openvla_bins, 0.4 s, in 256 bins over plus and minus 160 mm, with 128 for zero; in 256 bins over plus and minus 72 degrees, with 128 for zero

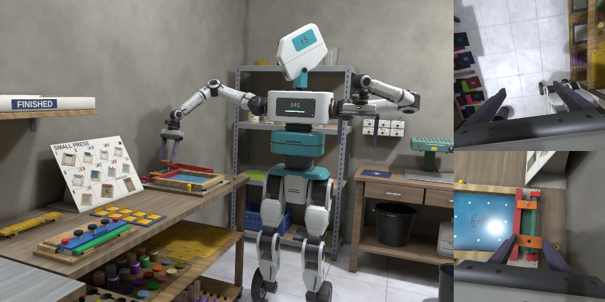R -337 45 2084, -20 97 -16, -87 -10 48, 69. L 555 -34 1598, -3 99 15, -91 -9 40, 128. Base. Camera 1275, 3 -99 -15

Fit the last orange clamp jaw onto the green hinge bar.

137 138 128 127 121 128 118 128 128 128 128 128 128 255 128 128 128
